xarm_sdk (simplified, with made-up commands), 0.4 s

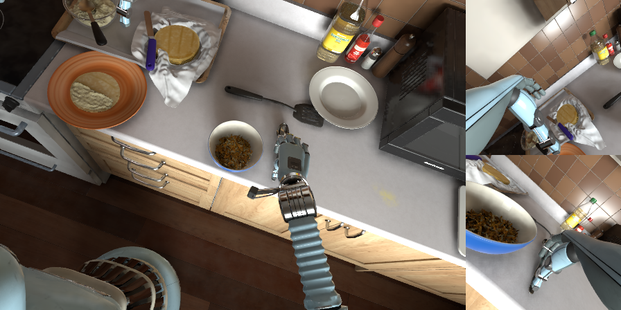R 545 -338 26, 2 0 -100, 99 11 2, 60, tips 16 50 128, 25 127 127, 6 127 126, -11 128 122, -27 131 106. L 596 47 383, 0 0 -100, -100 0 0, 108, tips 16 -23 126, 25 -155 127, 6 -155 127, -11 -156 122, -28 -156 103. Camera 184 -206 785, 40 -1 -92, 32 -94 15
right.set_servo_cartesian([545.3, -337.6, 25.8, 179.1, 0.4, 96.1])
right.set_gripper_position(472)
right.move_thumb(16.4, 50.4, 127.8)
right.move_index(24.8, 127.1, 127.3)
right.move_middle(6.2, 126.7, 125.7)
right.move_ring(-11.3, 128.0, 122.4)
right.move_little(-27.4, 131.0, 106.1)
left.set_servo_cartesian([596.0, 47.2, 383.0, 180.0, 0.0, -90.0])
left.set_gripper_position(850)
left.move_thumb(16.1, -22.9, 126.4)
left.move_index(24.9, -155.2, 127.3)
left.move_middle(6.5, -155.1, 127.3)
left.move_ring(-11.3, -155.9, 122.4)
left.move_little(-27.9, -155.7, 103.1)

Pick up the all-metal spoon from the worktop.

right.set_servo_cartesian([515.7, -337.6, 22.2, 180.1, 0.0, 91.9])
right.set_gripper_position(474)
right.move_thumb(16.3, 50.5, 127.8)
right.move_index(24.8, 127.9, 127.3)
right.move_middle(7.2, 127.7, 128.7)
right.move_ring(-11.3, 127.7, 122.4)
right.move_little(-27.4, 131.1, 106.1)
left.set_servo_cartesian([596.7, 47.2, 382.8, 180.0, 0.0, -90.0])
